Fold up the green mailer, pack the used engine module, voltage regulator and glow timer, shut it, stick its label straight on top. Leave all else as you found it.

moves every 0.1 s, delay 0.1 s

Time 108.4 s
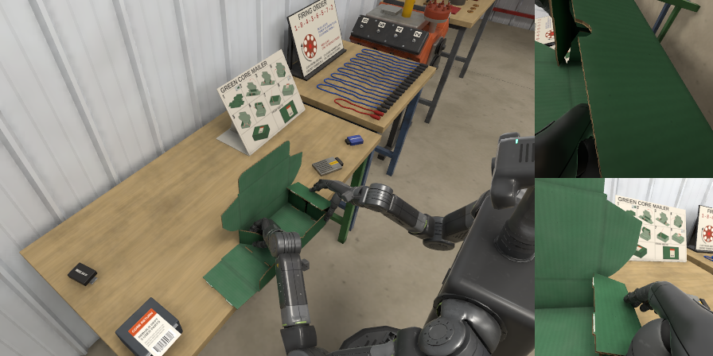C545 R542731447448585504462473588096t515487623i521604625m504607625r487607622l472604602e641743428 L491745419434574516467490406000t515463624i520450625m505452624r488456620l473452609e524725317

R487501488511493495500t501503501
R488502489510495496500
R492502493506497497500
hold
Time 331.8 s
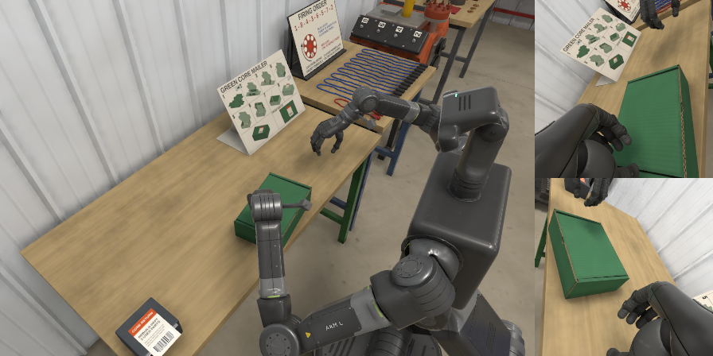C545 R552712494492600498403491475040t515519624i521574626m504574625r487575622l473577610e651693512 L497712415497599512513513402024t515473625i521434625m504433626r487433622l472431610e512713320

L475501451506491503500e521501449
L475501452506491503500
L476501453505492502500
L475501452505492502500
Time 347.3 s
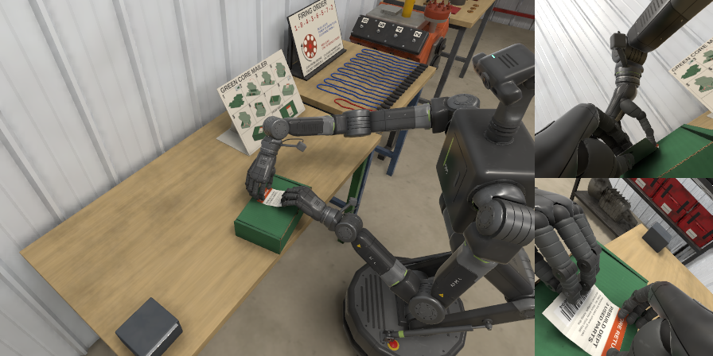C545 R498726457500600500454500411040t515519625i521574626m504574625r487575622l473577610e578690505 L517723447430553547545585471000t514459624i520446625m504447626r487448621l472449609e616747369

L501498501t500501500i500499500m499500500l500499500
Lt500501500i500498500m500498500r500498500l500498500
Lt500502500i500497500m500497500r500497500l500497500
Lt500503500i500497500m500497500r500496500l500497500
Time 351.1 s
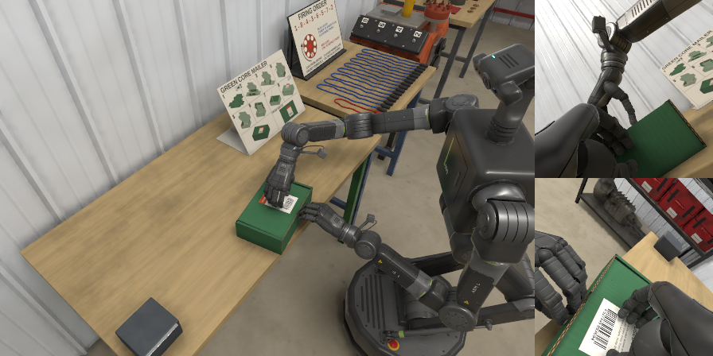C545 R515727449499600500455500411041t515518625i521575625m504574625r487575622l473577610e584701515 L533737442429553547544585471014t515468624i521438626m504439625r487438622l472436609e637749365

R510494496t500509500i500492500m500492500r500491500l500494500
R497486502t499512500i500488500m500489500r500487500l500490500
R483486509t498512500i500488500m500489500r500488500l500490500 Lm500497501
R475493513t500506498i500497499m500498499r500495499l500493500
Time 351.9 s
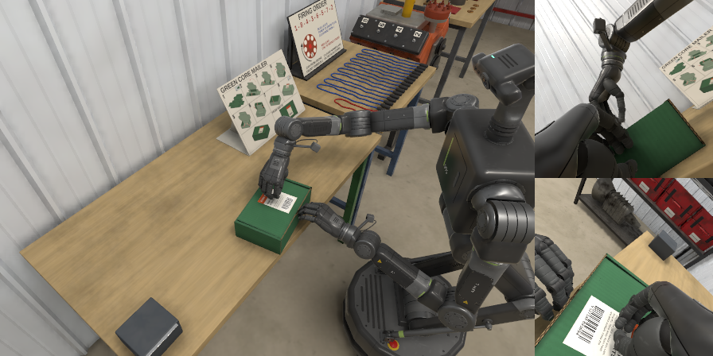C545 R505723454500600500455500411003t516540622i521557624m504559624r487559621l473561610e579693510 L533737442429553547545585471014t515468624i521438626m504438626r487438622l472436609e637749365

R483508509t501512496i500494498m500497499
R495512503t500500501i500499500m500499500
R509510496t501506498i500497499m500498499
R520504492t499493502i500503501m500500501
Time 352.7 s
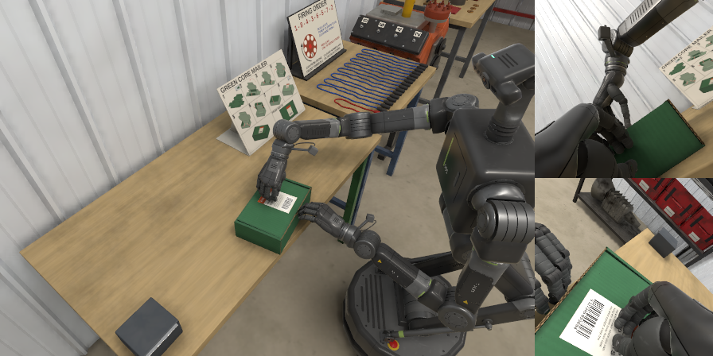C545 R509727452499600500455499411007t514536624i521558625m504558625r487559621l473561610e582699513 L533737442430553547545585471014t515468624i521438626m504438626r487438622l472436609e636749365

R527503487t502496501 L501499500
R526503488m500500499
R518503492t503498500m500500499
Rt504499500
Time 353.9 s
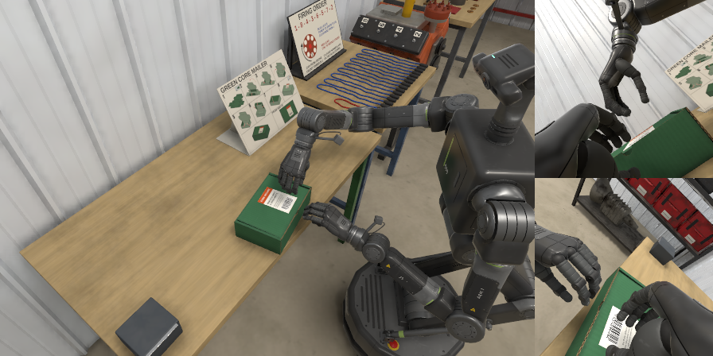C545 R528713457498600498450498413043t516518625i521575625m504575625r487575621l472576610e590699529 L535728432430553547545585471045t515483625i521423626m504423626r487426622l472421609e635746352

R538479537499507500500t499493500 L488476470r500490500
R538479537499507500500l500503500 L488476470l500498500
R539478537498506501500l500503500 L488476469l500498500
R538479537498506500500 L488477470
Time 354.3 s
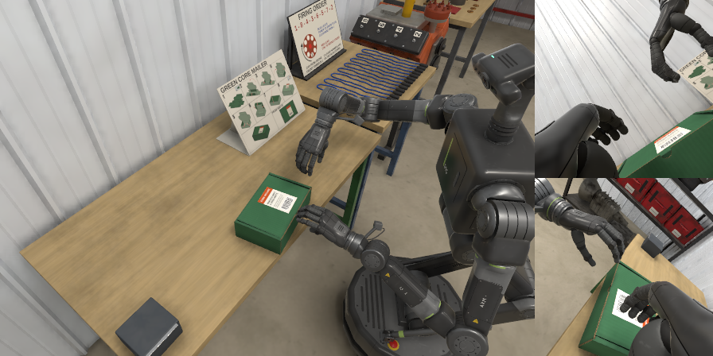C545 R542704472496600496442495419062t515508625i521585625m504585625r487585621l473586610e602699545 L530719419430553547545585471061t515492625i522415626m504415626r487414622l472413609e628739338

R538479538499506500500 L488476469
R538479538499506500500 L488476470
R538479538498506500500 L488476469
R536480534498506500500 L489478471
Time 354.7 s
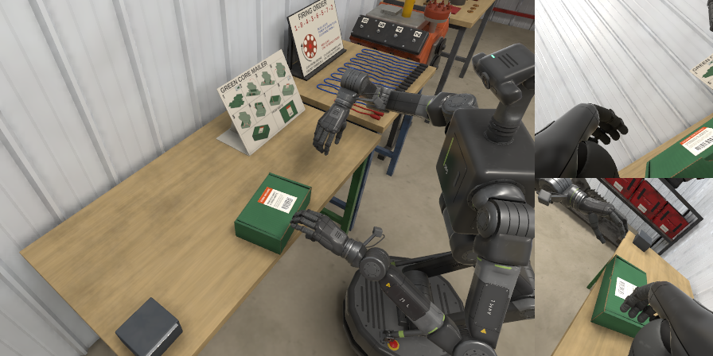C545 R559695490494600494434492425062t515508625i521585625m504585625r487585621l473588610e618695558 L524708405430553547545585471062t515492624i522415626m504415626r487414622l472412609e624728325

R523487522499504500500 L493485481
hold
R501499501
hold
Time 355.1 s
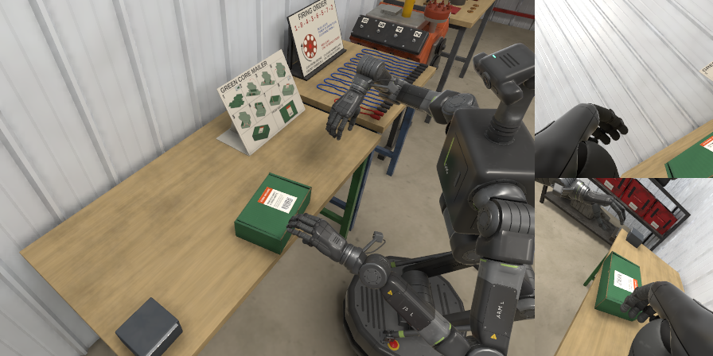C545 R565692495494600493432491427062t515508625i521585625m504585625r487585621l473588610e625692563 L523704400430553547545585471062t515492624i522415626m504415626r487414622l472412609e623723320

hold
hold
R500500500 L500500500
hold
R499501500
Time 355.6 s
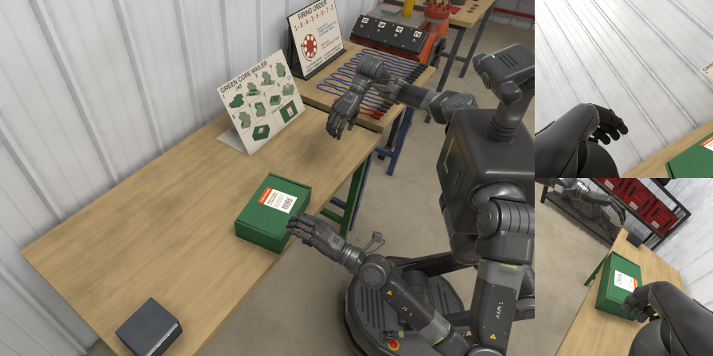C545 R565692495494600493432491427062t515508625i521585625m504585625r487585621l473588610e625692563 L523705400430553547545585471062t515492624i522415626m504415626r487414622l472412609e623723321

hold
hold
R501499500
hold
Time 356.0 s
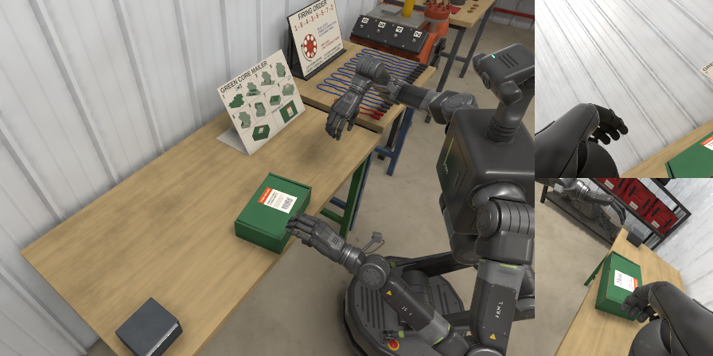C545 R565692495494600493432491427062t515508625i521585625m504585625r487585621l473588610e625692563 L522705400430553547545585471062t515492624i522415626m504415626r487414622l472412609e623723321

hold
hold
hold
hold
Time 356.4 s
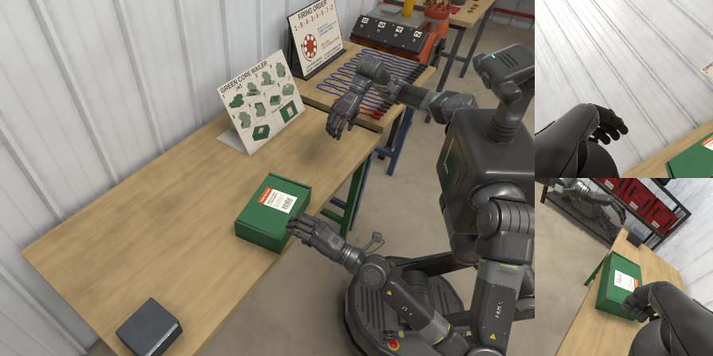C545 R565692495494600493432491427062t515508625i521585625m504585625r487585621l473588610e625692563 L522705400430553547545585471062t515492624i522415626m504415626r487414622l472412609e623723321

hold
hold
hold
hold
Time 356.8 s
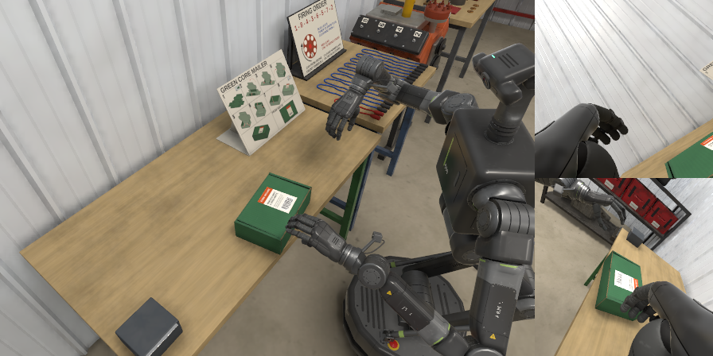C545 R565692495494600493432491427062t515508625i521585625m504585625r487585621l473588610e625692563 L522705400430553547545585471062t515492624i522415626m504415626r487414622l472412609e623723321

done
